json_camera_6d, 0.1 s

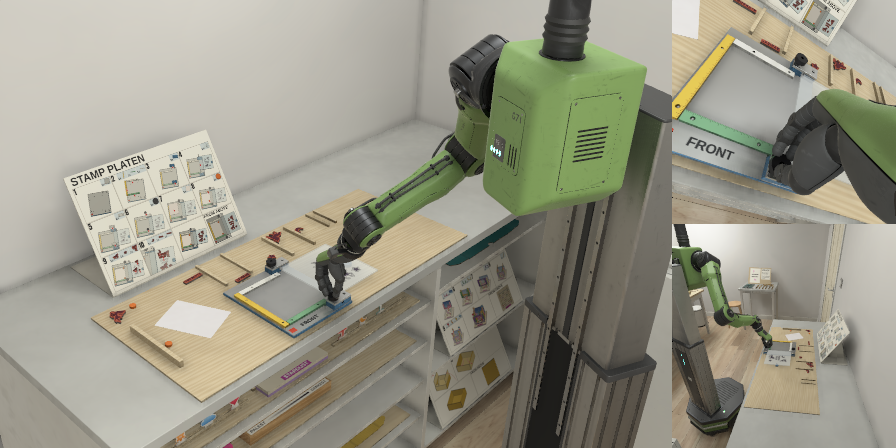R -8 157 1790, 4 92 40, -59 -30 75, 9, tips 12 38 122, 24 60 124, 5 65 125, -11 43 56. Base. Camera 1067, 2 -87 -49
{"arm": {"position": [-0.008, 0.157, 1.790], "rotation": [-0.803, 0.266, -0.533, -0.594, -0.298, 0.747], "gripper": 0.009, "thumb": [0.012, 0.038, 0.122], "index": [0.024, 0.060, 0.124], "middle": [0.005, 0.065, 0.125], "ring": [-0.011, 0.043, 0.056]}, "base": [0.000, 0.000, 0.000]}

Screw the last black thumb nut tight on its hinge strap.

{"arm": {"position": [-0.008, 0.157, 1.792], "rotation": [-0.866, 0.251, -0.433, -0.497, -0.326, 0.804], "gripper": 0.000, "thumb": [0.021, 0.062, 0.111], "index": [0.022, 0.053, 0.122], "middle": [0.005, 0.049, 0.119], "ring": [-0.011, 0.043, 0.056]}, "base": [0.000, 0.000, -0.001]}
